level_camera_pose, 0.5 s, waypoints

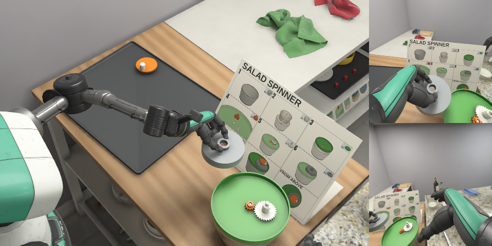R 190 793 363, 3 62 79, 91 -34 23, 96, tips 15 -12 123, 21 106 124, 4 106 125, -13 107 122, -28 104 102. L 108 943 742, 59 77 -24, -41 3 -91, 14, tips 16 -29 124, 14 -72 125, 6 -45 63, -10 -42 56, -22 -42 51. Base. Camera 2035, 1 76 65, 100 -1 0
R548698341503562579591466523096t500500500i500500500m500500500r500500500l500500500 L527736435559577476459503409014t500500500i500500500m500500500r500500500l500500500 B500500500

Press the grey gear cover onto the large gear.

L553735398552577462438503422000t501486496i502514497
